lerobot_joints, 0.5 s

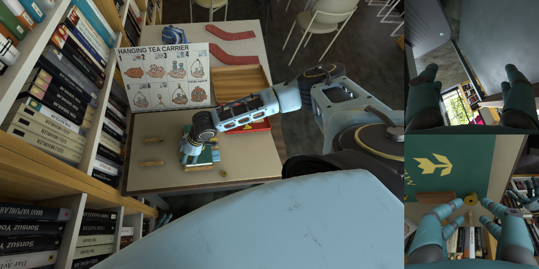R joints 60 47 -102 111 54 -48 -83, 384 -97 888, 14 30 -94, -92 39 -1, 29, tips 19 -22 131, 19 23 132, -19 22 131, -19 -22 131. L joints -21 -1 4 52 -103 49 -86, 184 86 649, 24 -71 -66, 88 -12 46, 112, tips 19 66 131, 19 -66 131, -19 -66 131, -19 66 131. Torso joints 846. Base. Head -27 60. Camera 111 -31 1529, 44 -23 -87, -46 -89 0
{"right_j1.pos": 60.4, "right_j2.pos": 47.1, "right_j3.pos": -101.9, "right_j4.pos": 110.5, "right_j5.pos": 54.2, "right_j6.pos": -48.4, "right_j7.pos": -83.4, "right_grip.pos": 26, "right_thumb_x.pos": 18.6, "right_thumb_y.pos": -22.3, "right_thumb_z.pos": 131.0, "right_index_x.pos": 18.6, "right_index_y.pos": 23.0, "right_index_z.pos": 131.5, "right_middle_x.pos": -18.6, "right_middle_y.pos": 22.4, "right_middle_z.pos": 130.9, "right_ring_x.pos": -18.6, "right_ring_y.pos": -22.4, "right_ring_z.pos": 130.8, "left_j1.pos": -21.3, "left_j2.pos": -1.1, "left_j3.pos": 3.6, "left_j4.pos": 52.5, "left_j5.pos": -103.0, "left_j6.pos": 48.5, "left_j7.pos": -85.6, "left_grip.pos": 100, "left_thumb_x.pos": 18.6, "left_thumb_y.pos": 66.1, "left_thumb_z.pos": 131.0, "left_index_x.pos": 18.6, "left_index_y.pos": -66.1, "left_index_z.pos": 131.0, "left_middle_x.pos": -18.6, "left_middle_y.pos": -66.1, "left_middle_z.pos": 131.0, "left_ring_x.pos": -18.6, "left_ring_y.pos": 66.1, "left_ring_z.pos": 131.0, "t1.pos": 846.2, "forward.pos": 0.0, "left.pos": 0.0, "turn_left.pos": 0.0, "pan.pos": -27.2, "tilt.pos": 60.2}

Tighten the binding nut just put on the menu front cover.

{"right_j1.pos": 66.9, "right_j2.pos": 38.6, "right_j3.pos": -105.8, "right_j4.pos": 95.2, "right_j5.pos": 88.7, "right_j6.pos": -55.8, "right_j7.pos": -165.5, "right_grip.pos": 26, "right_thumb_x.pos": 18.6, "right_thumb_y.pos": -22.4, "right_thumb_z.pos": 130.9, "right_index_x.pos": 18.6, "right_index_y.pos": 22.9, "right_index_z.pos": 131.4, "right_middle_x.pos": -18.6, "right_middle_y.pos": 22.3, "right_middle_z.pos": 130.4, "right_ring_x.pos": -18.6, "right_ring_y.pos": -22.1, "right_ring_z.pos": 130.3, "left_j1.pos": -21.4, "left_j2.pos": -1.1, "left_j3.pos": 3.7, "left_j4.pos": 52.5, "left_j5.pos": -103.0, "left_j6.pos": 48.5, "left_j7.pos": -85.6, "left_grip.pos": 100, "left_thumb_x.pos": 18.6, "left_thumb_y.pos": 66.1, "left_thumb_z.pos": 131.0, "left_index_x.pos": 18.6, "left_index_y.pos": -66.2, "left_index_z.pos": 131.0, "left_middle_x.pos": -18.6, "left_middle_y.pos": -66.2, "left_middle_z.pos": 131.0, "left_ring_x.pos": -18.6, "left_ring_y.pos": 66.2, "left_ring_z.pos": 131.0, "t1.pos": 846.2, "forward.pos": 0.0, "left.pos": 0.0, "turn_left.pos": 0.0, "pan.pos": -27.2, "tilt.pos": 60.1}
